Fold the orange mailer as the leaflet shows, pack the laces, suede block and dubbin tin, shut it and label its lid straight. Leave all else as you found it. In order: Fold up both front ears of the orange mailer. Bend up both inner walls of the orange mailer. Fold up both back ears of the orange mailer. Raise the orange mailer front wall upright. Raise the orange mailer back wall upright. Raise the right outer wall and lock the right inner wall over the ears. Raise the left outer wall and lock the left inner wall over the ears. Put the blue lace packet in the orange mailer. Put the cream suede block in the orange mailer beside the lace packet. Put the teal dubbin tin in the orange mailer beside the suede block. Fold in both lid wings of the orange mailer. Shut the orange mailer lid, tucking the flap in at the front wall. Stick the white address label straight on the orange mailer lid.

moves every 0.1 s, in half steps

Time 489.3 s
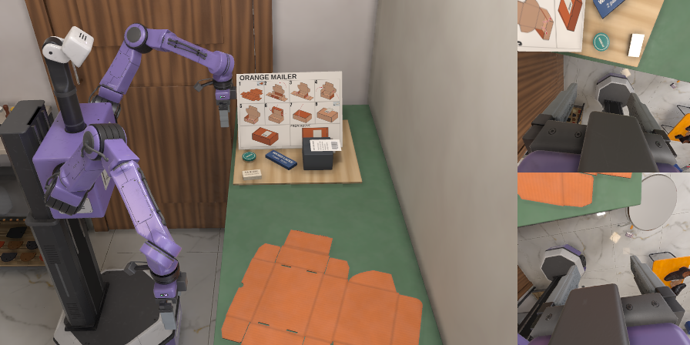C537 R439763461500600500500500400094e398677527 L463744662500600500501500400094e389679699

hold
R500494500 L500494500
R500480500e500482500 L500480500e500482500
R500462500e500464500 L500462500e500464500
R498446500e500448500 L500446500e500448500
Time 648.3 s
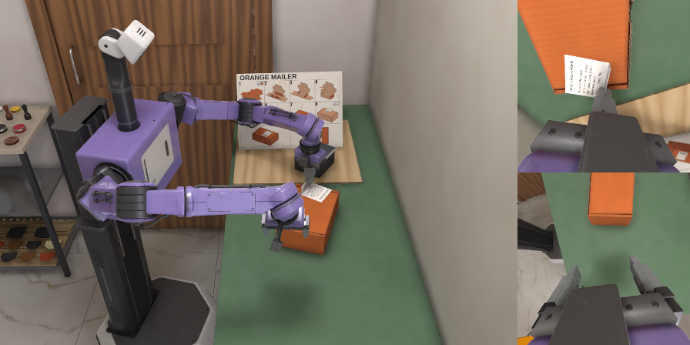C537 R512739505505589545600500490092e427685477 L537773604501600499418502557000e485739667

L515568638e457510590
L517580635e455512582
L516584613e461518561
L510580582
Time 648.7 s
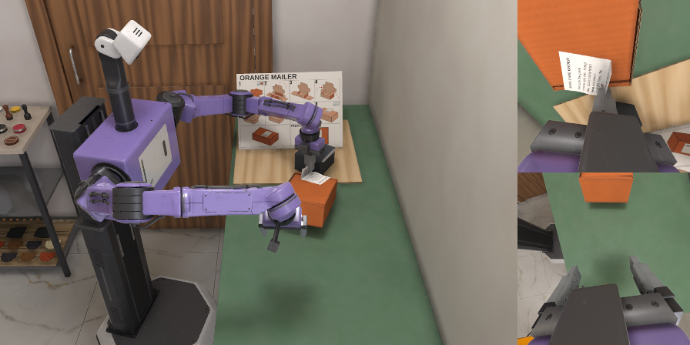C537 R511739505505589545600499490092e427685477 L539775624503600497417504556001e478738681

L505574546
hold
hold
hold
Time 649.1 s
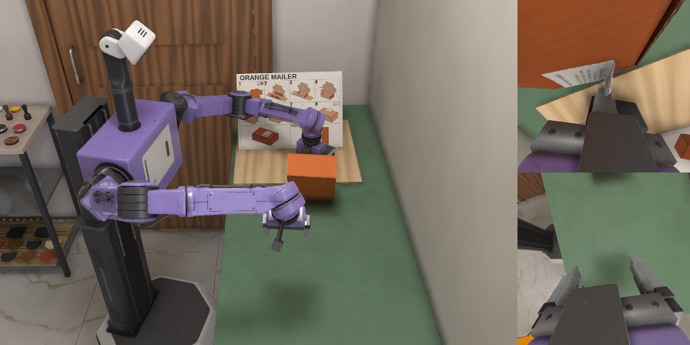C537 R513739506505589545600500490092e427686477 L540784630500600499417501556000e476741684

hold
L502504502502500500500
hold
hold
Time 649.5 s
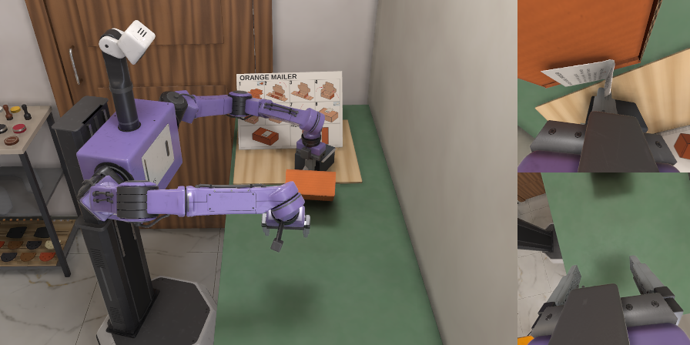C537 R513740506505589545600500490092e427686477 L540785630500600500417500556000e476741684

hold
hold
hold
hold
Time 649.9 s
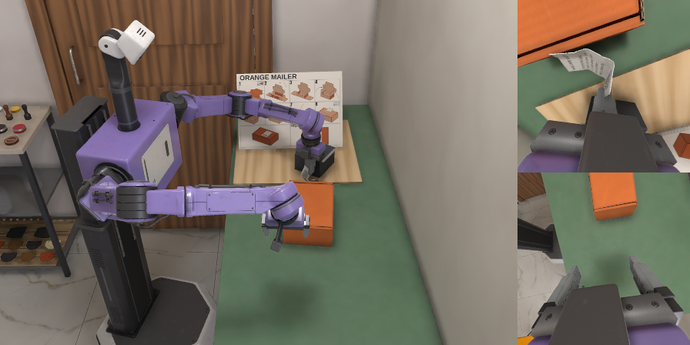C537 R513739506505589545600500490092e427686477 L540784630500600500417500556000e476741684

hold
hold
hold
hold
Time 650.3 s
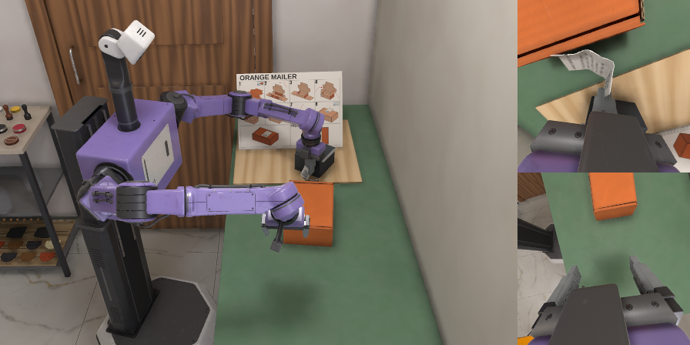C537 R513739506505589545600500490092e427686477 L540784630500600500417500556000e476741684

L503506505
L508512511
L516518517500494500500
L525520522500486500500
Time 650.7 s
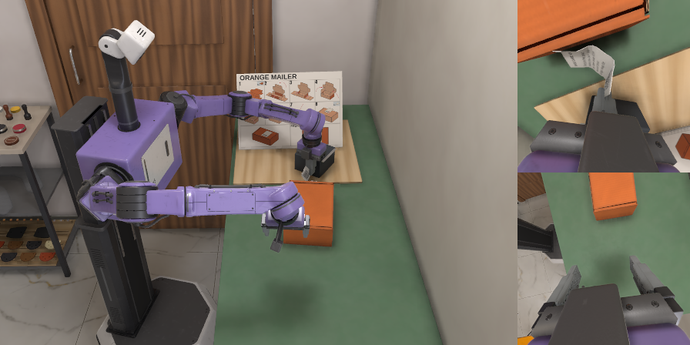C537 R513739506505589545600500490092e427686477 L541786631500600500417500556000e476741684

L531516524500474500500
L536510526500466500500
L540504525500460500500e511500484
L542504528500458500500e511500482
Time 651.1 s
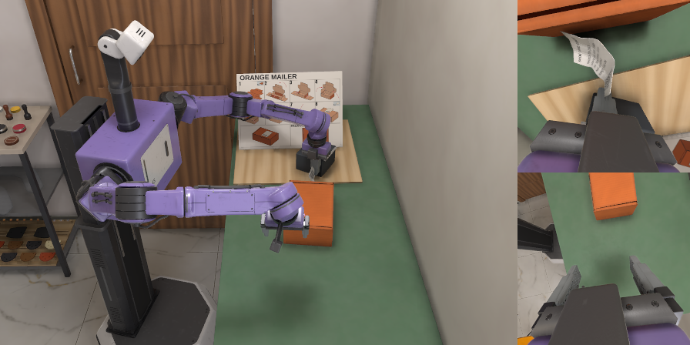C537 R512739505505589545600500490092e427686477 L546787634500600500409500542000e477741682

L543504530500456500500e511500482
L539504533500456500500
L537504533500456500500
L537504533500458500500
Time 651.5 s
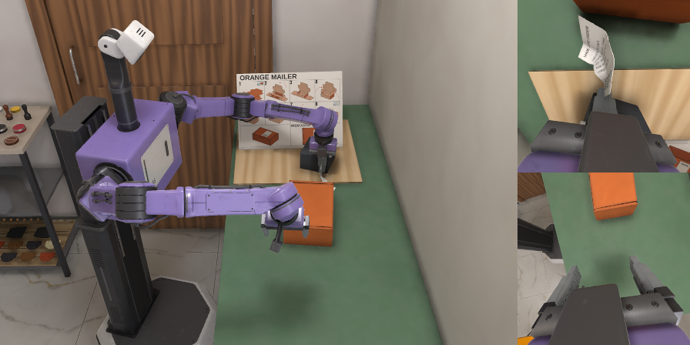C537 R512740505505589545600500490092e427685477 L552787638500600500402500522000e479740679

L533504530500464500500
L525502526502472500500
L514496509
L506484491
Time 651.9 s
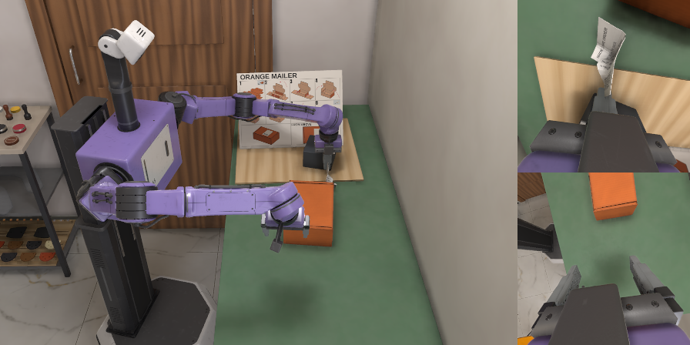C537 R513739505505589545600500490092e427685477 L557787641500600499400500502000e481739677

L500450480e510486488
L495414474498502500510e513470491
L481398475490510502508e505470505
L463406479483520505512e493466526
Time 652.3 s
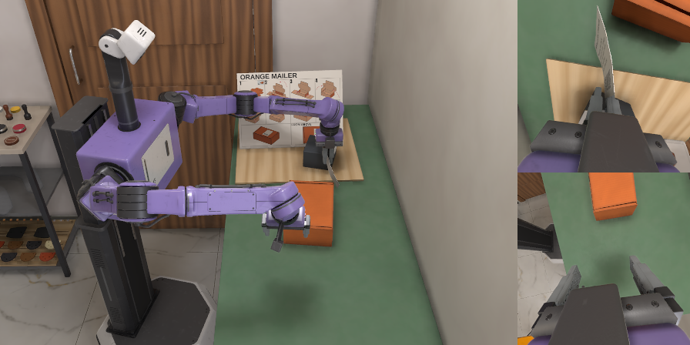C537 R513740506505589545600500490092e427685477 L556777638500600499400500502009e482735676

L447432482475528507500
L438458484469532510508
L433476483467534511500e469492551
L431484481465534511507e467490551
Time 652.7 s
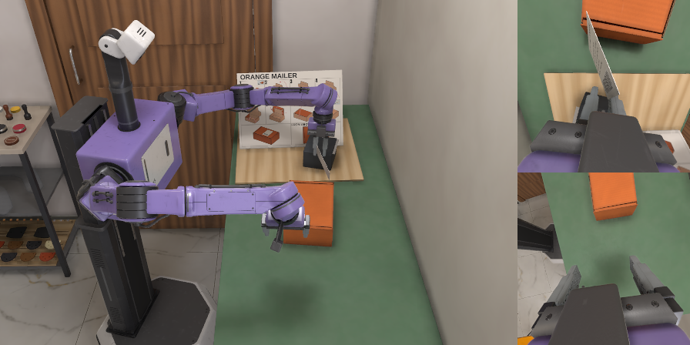C537 R513739506505589545600500490092e427685477 L547767635495599484402498519022e478732683

L429486481465534511500e467496547
L427486484464534511508e469504541
L427486484464536511500e471504536
L430486485465534511503e471492536
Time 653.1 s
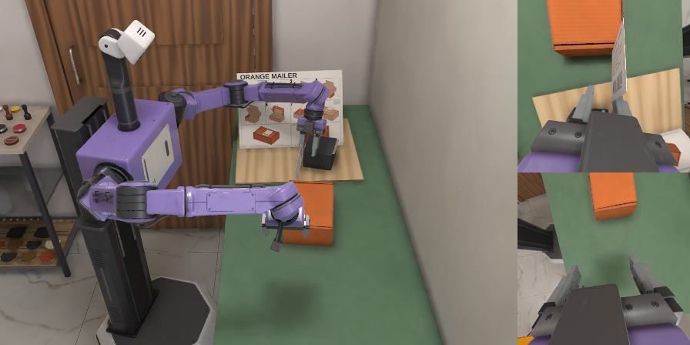C537 R513739506505589545600500490092e427685477 L536765632484593467408498538037e473732690

L442486487471528510500
L458490492479522508500
L475494495487514505500
hold
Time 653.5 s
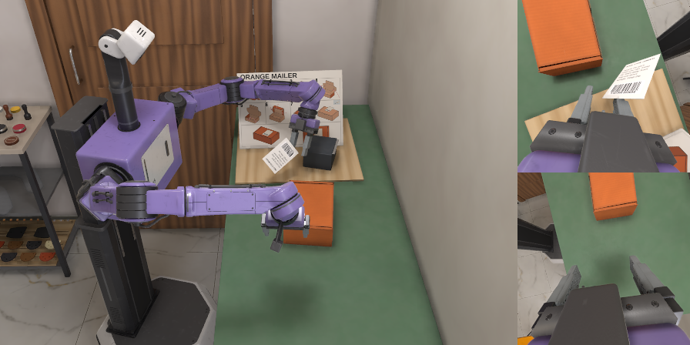C537 R513739506505589545600500490092e427686477 L528763630475587458414500551040e470731694

hold
hold
hold
hold
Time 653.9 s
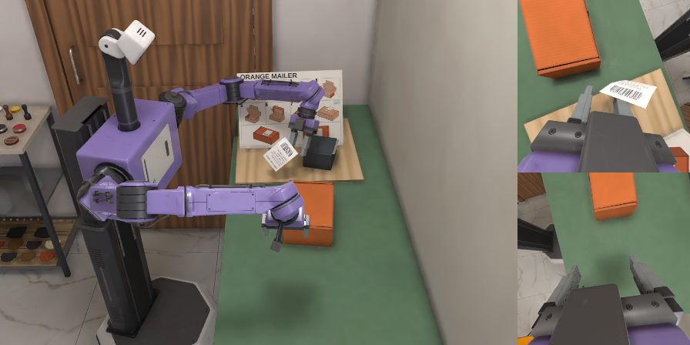C537 R513739506505589545600500490092e427686477 L527763630474587457415500552040e469731695

hold
hold
hold
hold
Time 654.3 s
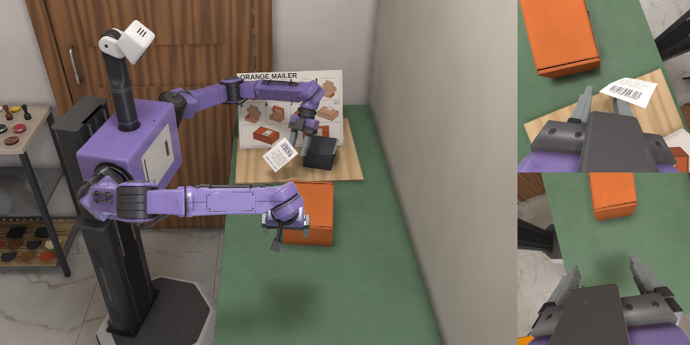C537 R513739506505589545600500490092e427686477 L527763630474587457415500552040e469731695

hold
hold
hold
R503502504 L499490494500492498500
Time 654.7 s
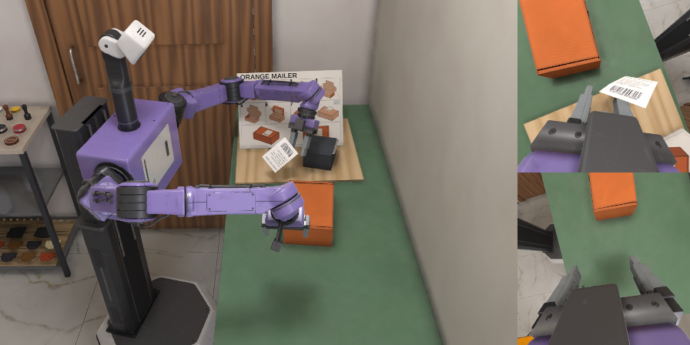C537 R513740506505589545600500490092e427686477 L527763630474587457415500552040e469731694

R508504509498500498494 L497476486497484495500
R514506518497502496500 L497458476495472487500
R517508525495502495492 L496444468493464483500
R520510529495502493500 L497440464492458481500
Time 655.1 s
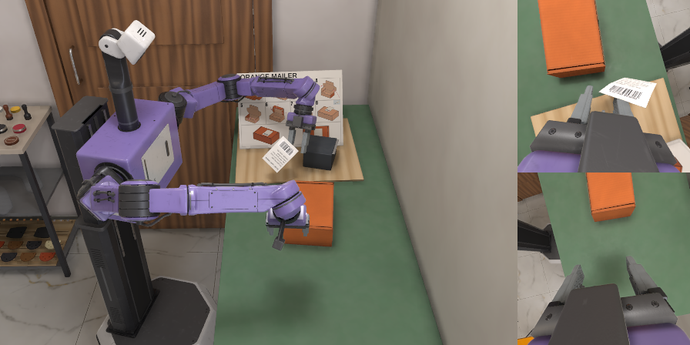C537 R515740508506590544599498490080e428685478 L527758627485587453409506540040e467729698

R522512528495500493495 L497440462492456479500
R524512528495502493500 L497448462492456479500
R524512528495502493494 L497458464492456479500
R522512530495502493500 L499468464490456480500
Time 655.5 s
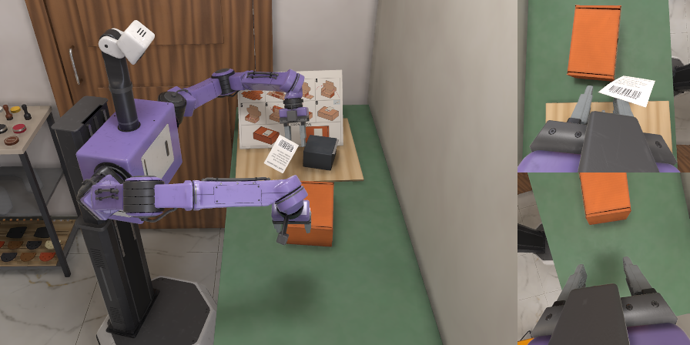C537 R519742513510591541599494489069e430685481 L526749621508585448403518516040e461726702

R522512528495502493494 L499476464490456480500
R522512530495500493500 L498484462490456480500
R524512528495500493495 L498490462492456479500
R524512528495502493500e514504511 L497496464492454479500
